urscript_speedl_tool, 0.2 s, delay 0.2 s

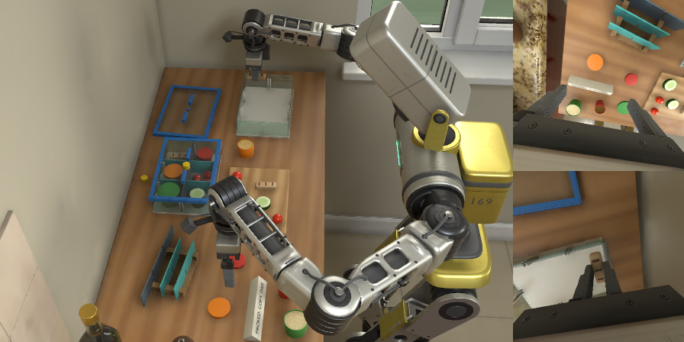R -24 1226 1602, 2 99 15, 10 -16 98, 19. L -73 1132 829, 0 100 0, 7 0 100, 110. Base. Camera 1305, -1 72 69, 100 2 0

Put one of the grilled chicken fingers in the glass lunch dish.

speedl(in_tool([0.000, -0.014, 0.093, 0.00, 0.00, 0.00]), a=5) # right
rq_move(215) # right
speedl(in_tool([0.000, 0.000, 0.000, 0.00, 0.00, 0.00]), a=5) # left
rq_move(0) # left
set_base([0.000, 0.000, 0.00])
